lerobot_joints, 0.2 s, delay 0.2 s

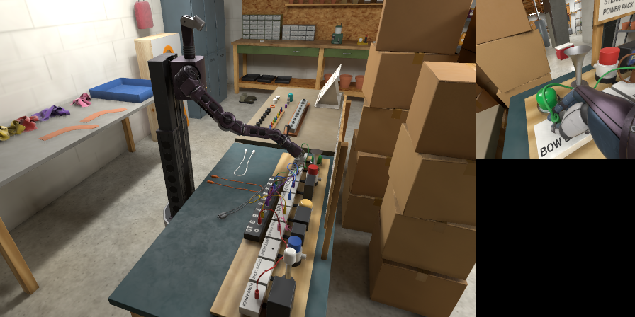R joints 45 17 -38 44 17 -28 96, 706 -171 62, 52 57 -64, 64 -75 -16, 0, tips 3 32 103, 17 41 104, 6 38 53, -9 36 47, -18 35 43. Torso joints 743. Base. Camera 601 -1607 838, -15 85 -50, 99 17 -2
{"j1.pos": 44.5, "j2.pos": 17.0, "j3.pos": -38.2, "j4.pos": 43.8, "j5.pos": 17.3, "j6.pos": -27.5, "j7.pos": 96.3, "grip.pos": 0, "thumb_x.pos": 2.8, "thumb_y.pos": 32.3, "thumb_z.pos": 102.8, "index_x.pos": 17.1, "index_y.pos": 41.4, "index_z.pos": 103.8, "middle_x.pos": 5.9, "middle_y.pos": 38.1, "middle_z.pos": 52.8, "ring_x.pos": -8.7, "ring_y.pos": 35.7, "ring_z.pos": 47.3, "little_x.pos": -18.3, "little_y.pos": 34.9, "little_z.pos": 43.0, "t1.pos": 742.8, "forward.pos": 0.0, "left.pos": 0.0, "turn_left.pos": 0.0}

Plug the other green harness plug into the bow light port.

{"j1.pos": 44.4, "j2.pos": 17.0, "j3.pos": -38.3, "j4.pos": 43.0, "j5.pos": 17.1, "j6.pos": -27.0, "j7.pos": 96.2, "grip.pos": 0, "thumb_x.pos": 12.0, "thumb_y.pos": 46.5, "thumb_z.pos": 97.5, "index_x.pos": 17.1, "index_y.pos": 30.2, "index_z.pos": 98.2, "middle_x.pos": 5.9, "middle_y.pos": 38.1, "middle_z.pos": 52.7, "ring_x.pos": -9.1, "ring_y.pos": 36.2, "ring_z.pos": 47.2, "little_x.pos": -17.8, "little_y.pos": 34.2, "little_z.pos": 43.7, "t1.pos": 742.6, "forward.pos": 0.0, "left.pos": -0.1, "turn_left.pos": 0.0}
